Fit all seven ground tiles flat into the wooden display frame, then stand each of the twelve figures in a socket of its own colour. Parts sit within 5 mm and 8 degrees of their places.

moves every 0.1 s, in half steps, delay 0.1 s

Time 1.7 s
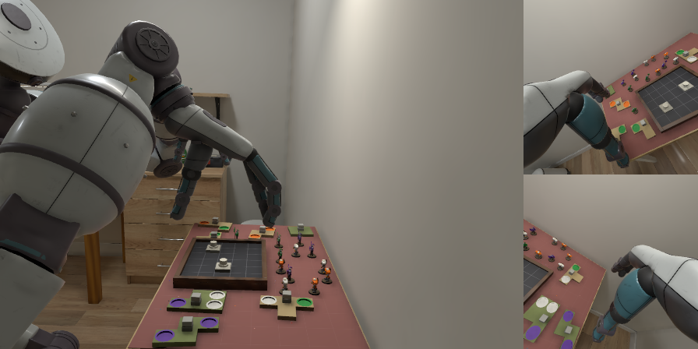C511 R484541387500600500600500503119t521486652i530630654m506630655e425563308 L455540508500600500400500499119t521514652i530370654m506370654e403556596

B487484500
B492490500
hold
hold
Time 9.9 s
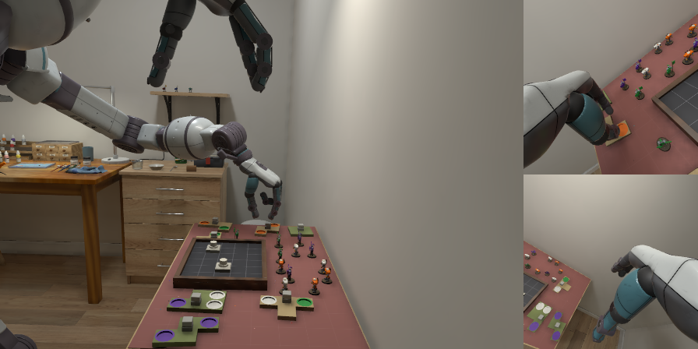C511 R481490382500600500600500503119t521486652i530630654m506630655e416514308 L503580517500600500401500513013t522466653i523419655m509446593e380531585

L523452553500498500500e504466517
L526486561
L516530538
L503556510
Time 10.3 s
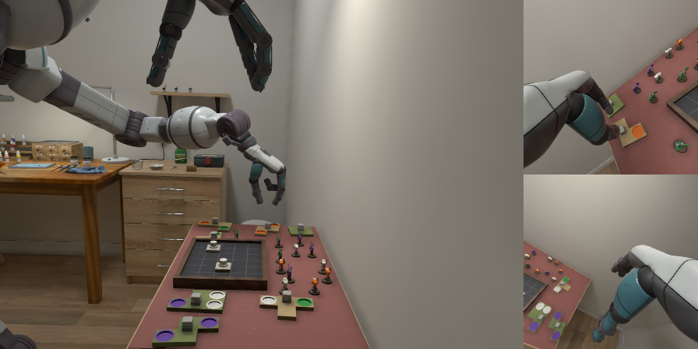C511 R481490382500600500600500503119t521486652i530630654m506630655e416514308 L507573526500600500401500512013t522466653i523418655m509446593e380527587

L500548498500498500500
L500526500
hold
hold
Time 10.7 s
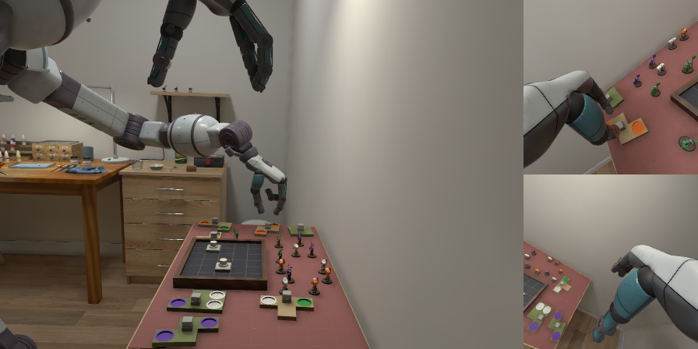C511 R481490382500600500600500503119t521486652i530630654m506630655e416514308 L507582527500600500401500511013t522466653i523418655m509446593e380529586

hold
hold
L502516500
L504532502500502500500
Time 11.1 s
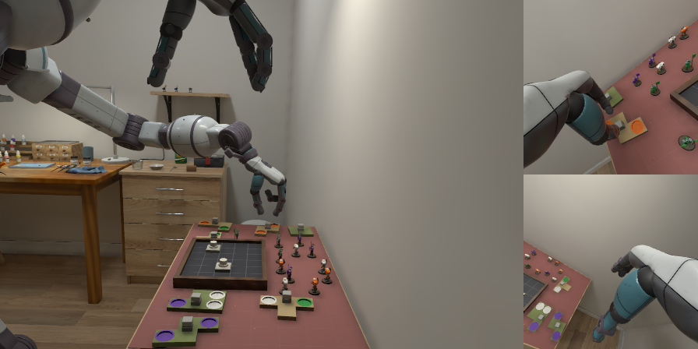C511 R481490382500600500600500503119t521486652i530630654m506630655e416514308 L507583527500600500401500511013t522466653i523418655m509446593e380530586

L502540502
L502536502
L502530500
L500522500
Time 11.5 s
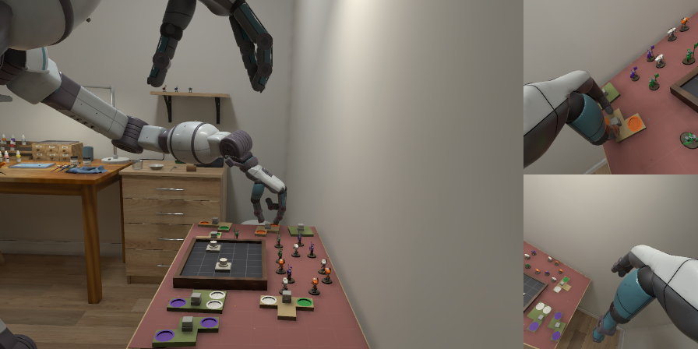C511 R481490382500600500600500503119t521486652i530630654m506630655e416514308 L507590527500600500401500512013t522466653i523418655m509446593e379533585

L500510502
hold
hold
L500500500t500499500i500501500
Lt500496500i500504500
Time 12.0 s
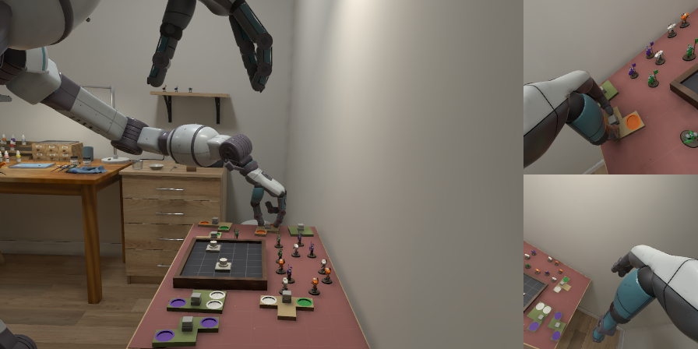C511 R481490382500600500600500503119t521486652i530630654m506630655e416514308 L507592527500600500401500512013t522465653i523418655m509446593e379533584

hold
Lt499496500i500505500
Lt500496500i501505500
Li501505500
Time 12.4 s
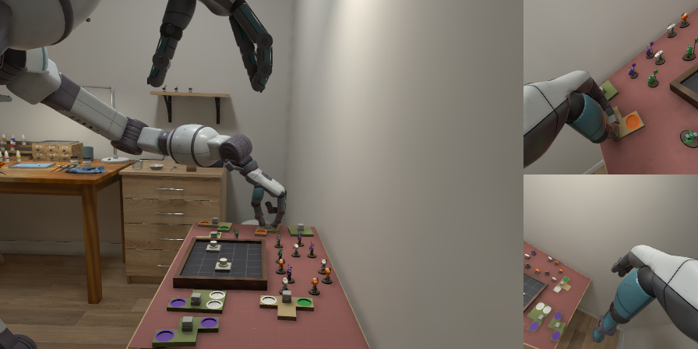C511 R481490382500600500600500503119t521486652i530630654m506630655e416514308 L507592527500600500401500512006t521461653i524424655m509446593e379533584

Lt500496500i501505500
Lt500499499i500502499
L500498500t500498499i500502499m500500497
L500484500m500500496
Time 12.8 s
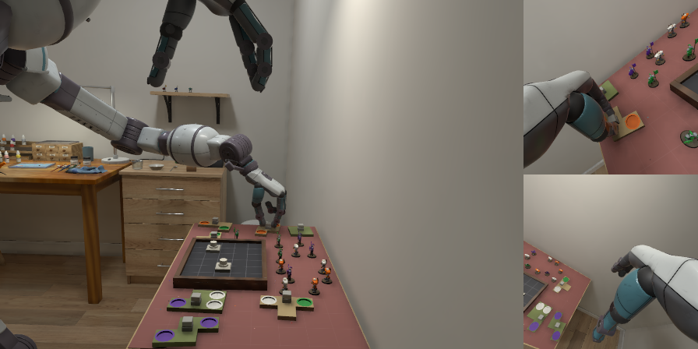C511 R481490382500600500600500503119t521486652i530630654m506630655e416514308 L507592527500600500401500512004t521461653i524425655m509446592e379533584

L500462500t500496500i500503500
L500438500m500500497e509474513
L498426498e511468513
L500438498
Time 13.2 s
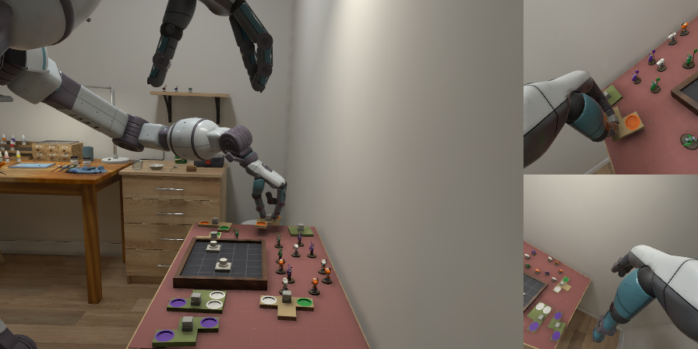C511 R481490382500600500600500503119t521486652i530630654m506630655e416514308 L507581527500600500401500512004t521460654i524425656m509446588e380529587

L500458500
L500484500
hold
L500500500
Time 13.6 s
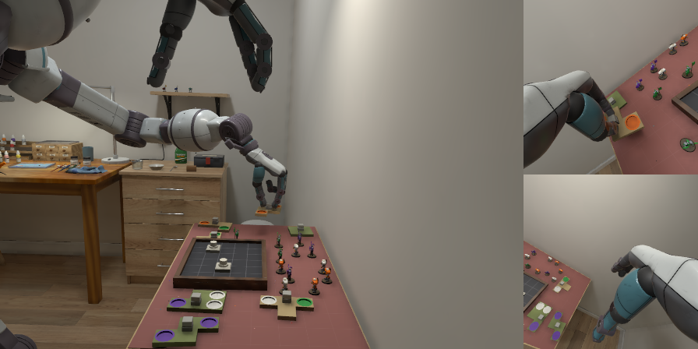C511 R481490382500600500600500503119t521486652i530630654m506630655e416514308 L507575527500600500401500512004t521460654i524425656m509446588e381527587

hold
L496498496502504500500
L489492473500518500500
L478484443500536500500
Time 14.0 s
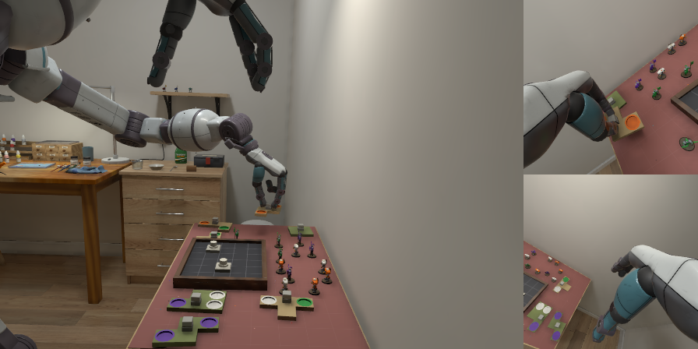C511 R481490382500600500600500503119t521486652i530630654m506630655e416514308 L506575525500600500401500517004t521460654i524425656m509446588e381526587

L466480418500550500500
L459482403498560500500
L458486399498564502500
L458490399498564502500
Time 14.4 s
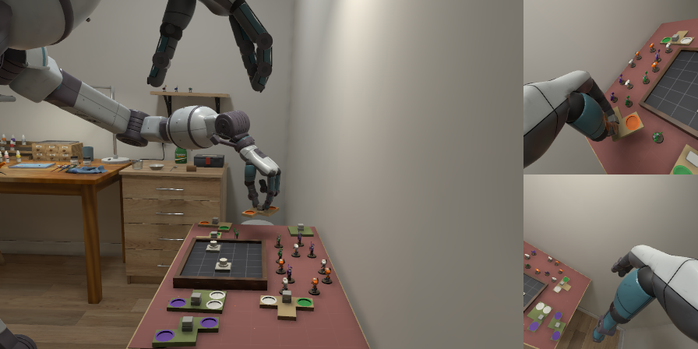C511 R481490382500600500600500503119t521486652i530630654m506630655e416514308 L499571507501600500415500553004t521460654i524425656m509446588e383526586

L458494397498564502500
L456500395496566502500e539510470
L456502397496566502500e546512464
L458504399498564502500
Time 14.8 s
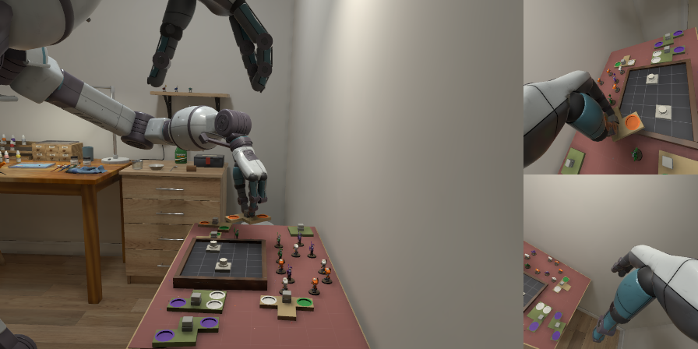C511 R481490382500600500600500503119t521486652i530630654m506630655e416514308 L490571486501600499448501585004t521460654i524425656m509446588e391528581

L458506397498564502500
L460510399498562504500
L466520418498552504500
L474534439498540502500
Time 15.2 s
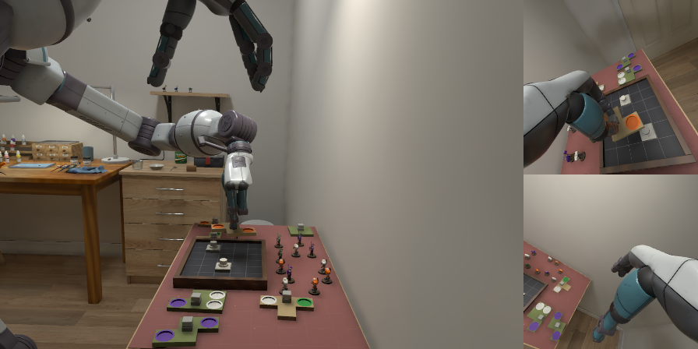C511 R481490382500600500600500503119t521486652i530630654m506630655e416514308 L482573466500600499487501599003t521460654i524425656m509446588e401533570

L487546469500522502500
L495550489
L500542500
L498530500
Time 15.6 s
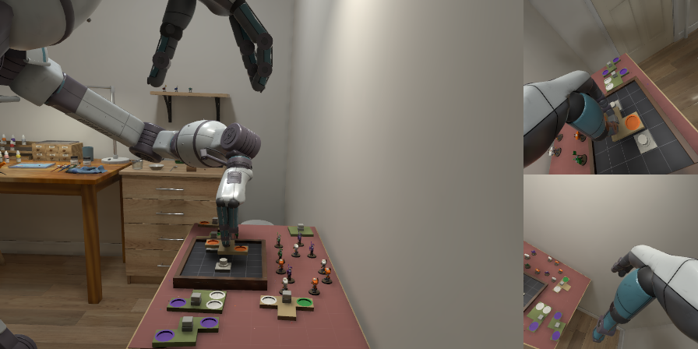C511 R481490382500600500600500503119t521486652i530630654m506630655e416514308 L481583462499600499497501600003t521460654i524425656m509446588e402537565

L500514500
hold
hold
hold
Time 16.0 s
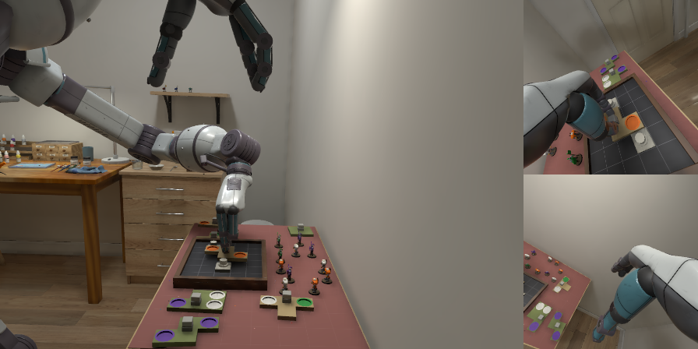C511 R481490382500600500600500503119t521486652i530630654m506630655e416514308 L481584462499600499497501600003t521460654i524425656m509446588e402538565

L500500498498498500500
L503500494
L503504494
L500508498
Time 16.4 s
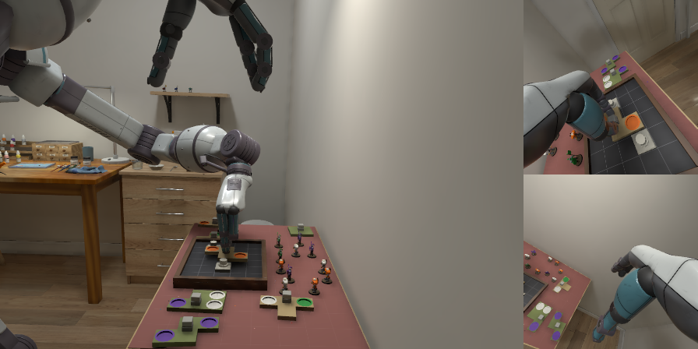C511 R481490382500600500600500503119t521486652i530630654m506630655e416514308 L481585462499600498496502600003t521460654i524425656m509446588e402538565

L498514500
L498514500
L498512500
L496506500e498496504
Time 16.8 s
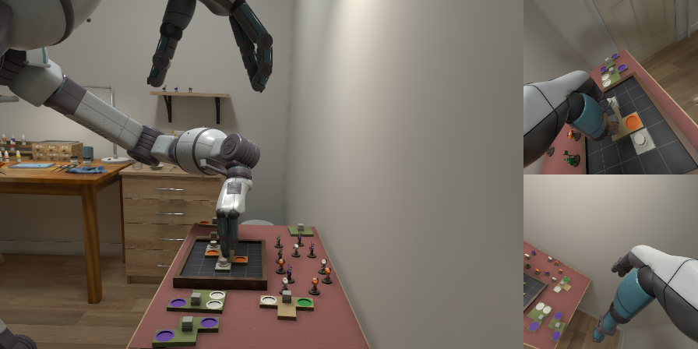C511 R481490382500600500600500503119t521486652i530630654m506630655e416514308 L481587462499600498496502600003t521460654i524425656m509446588e401539564

hold
Lt502497499i501504499m500500499
hold
hold
Lt501498499i500503499
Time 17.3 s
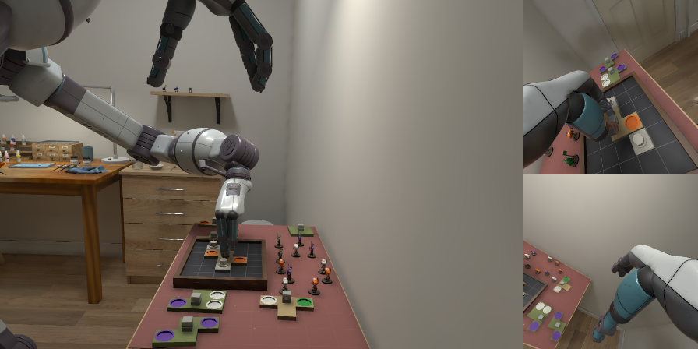C511 R481490382500600500600500503119t521486652i530630654m506630655e416514308 L480587461499600498496502600005t521460653i524425656m509446587e401539565

Lt500499500i500501500
Lt499500500i500499500
Lt500501500i500499500
Li500499500
Lt500501500i499499500
Lt500503500i499496500
Lt500506500i499492499m500500502
Li499494499m500500503
Lt501502500
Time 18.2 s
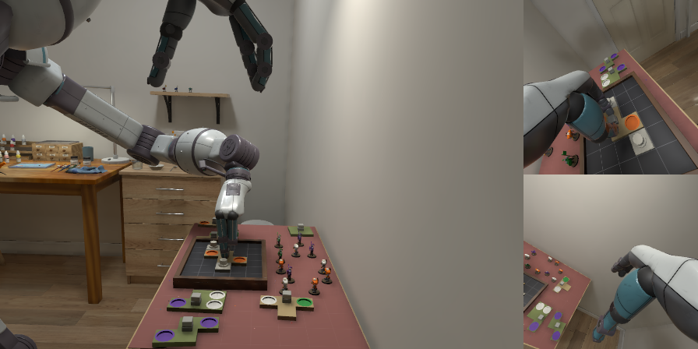C511 R481490382500600500600500503119t521486652i530630654m506630655e416514308 L480588461499600498496502600011t521465653i523420655m509446588e401539565

Lm500500503
Lm500500503
Li500501500
L500498500m500500502
L500492500
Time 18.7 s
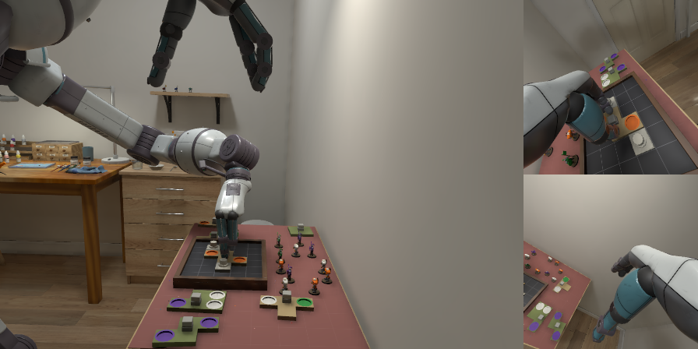C511 R481490382500600500600500503119t521486652i530630654m506630655e416514308 L480587461499600498496502600013t521466653i523418655m509446592e401539565

L500470500
L500448500
L500442500
L498450496500504500500
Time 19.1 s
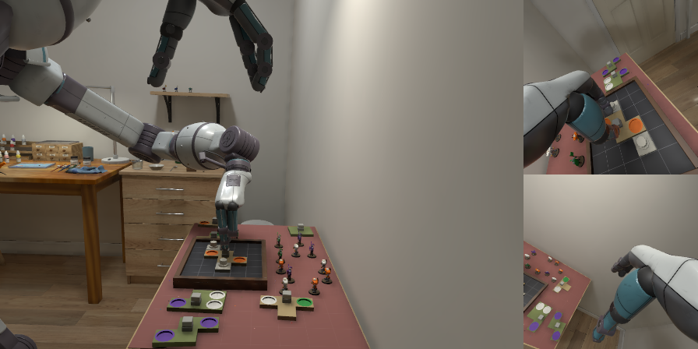C511 R481490382500600500600500503119t521486652i530630654m506630655e416514308 L480579461499600498496502600013t521466653i523418655m509446593e402536566

L495464469500520500500
L492474439500538500500
L489480412502554500500
L486482398502564500500e582490402
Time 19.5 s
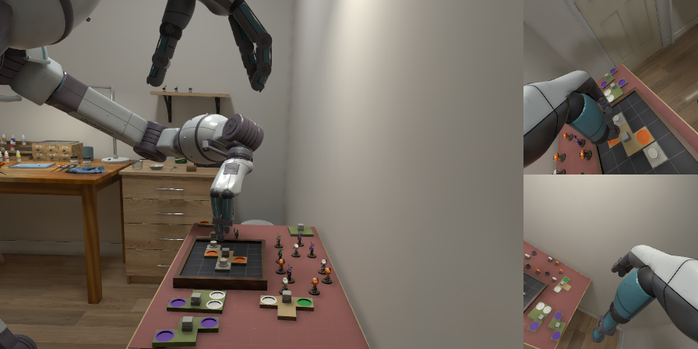C511 R481490382500600500600500503119t521486652i530630654m506630655e416514308 L479573451499600498519502598013t522466653i523418655m509446593e411535557

L485486390502568500500e586486388
L485490390502570500500e581486377
L485494390500570500500e571486370
L487496392500568500500e564480366
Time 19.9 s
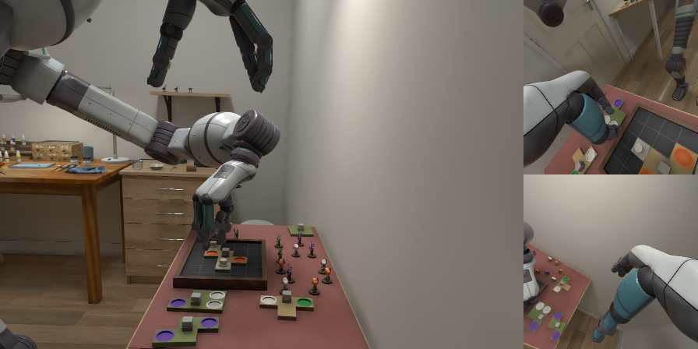C511 R481490382500600500600500503119t521486652i530630654m506630655e416514308 L476571429499600499564501577013t522466653i523418655m509446593e428532533

L485500392502568500500e556476361
L483504390502568498500e554458363
L483506390500568498500e556428367
L484508396500566498500e549418370
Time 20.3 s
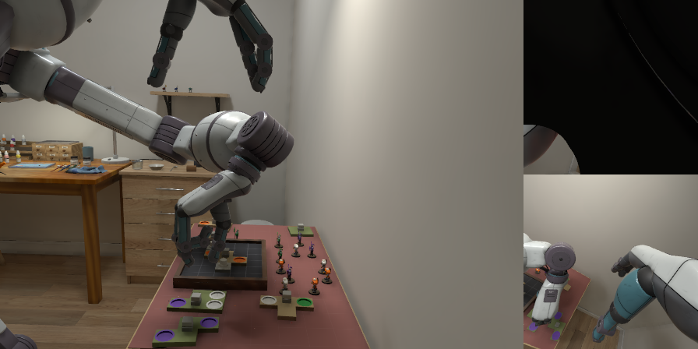C511 R481490382500600500600500503119t521486652i530630654m506630655e416514308 L473571407499600499592501538013t522466653i523418655m509446593e440523505

L488518414500554498500e533432387
L490532437500540498500e515462411
L497536468500520498500e503488450
L497540490e496508480
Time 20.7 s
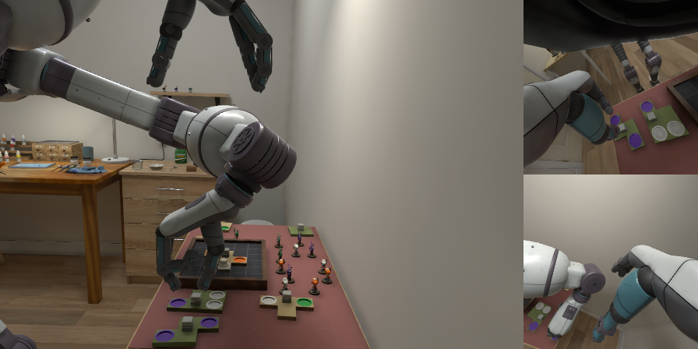C511 R481490382500600500600500503119t521486652i530630654m506630655e416514308 L471577393500600500600500509013t522466653i523418655m509446593e444514486

L500534502500500500500
L502520502
L500510500
hold
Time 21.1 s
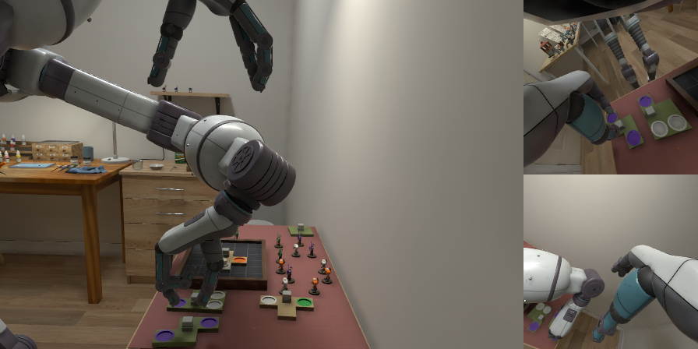C511 R481490382500600500600500503119t521486652i530630654m506630655e416514308 L471582393500600500600500509013t522466653i523418655m509446593e443516486

hold
hold
L500514500
L498530498498502500500
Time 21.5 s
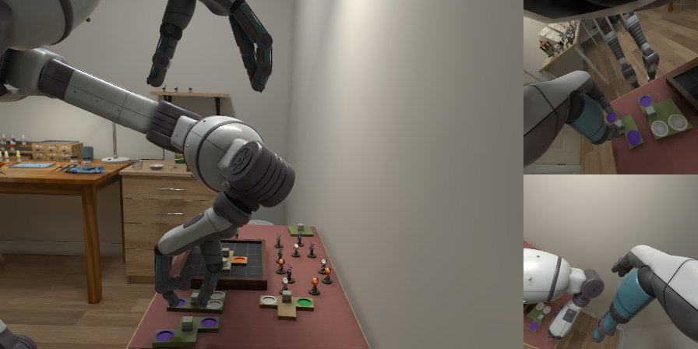C511 R481490382500600500600500503119t521486652i530630654m506630655e416514308 L471583393500600500600500509013t522466653i523418655m509446593e443517485

L496538498
L498534498
L500528498
L500522500
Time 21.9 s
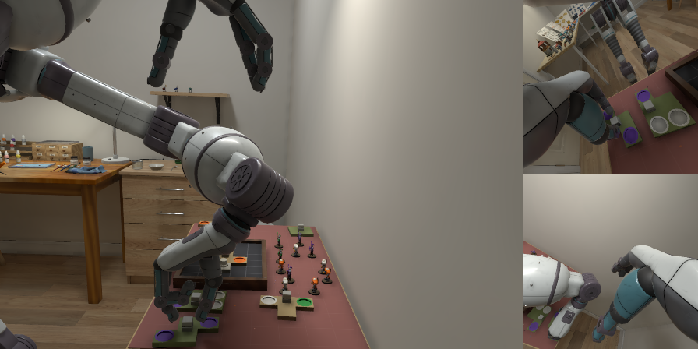C511 R481490382500600500600500503119t521486652i530630654m506630655e416514308 L470590392500600499600500508013t522466653i523418655m509446593e442520484

hold
hold
L500500500
Lt500496500i500503500
Lt500495500i501504500
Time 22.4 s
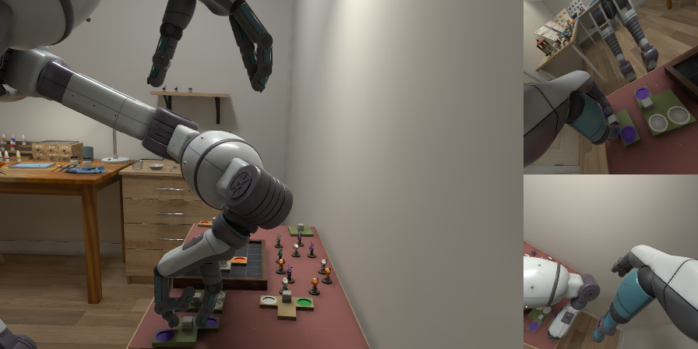C511 R481490382500600500600500503119t521486652i530630654m506630655e416514308 L470591392500600499600500508013t522466653i523418655m509446593e441521484

Lt500495500
Lt500495500i501504500
Lt500496500i500504500
Lt500496500i500504500
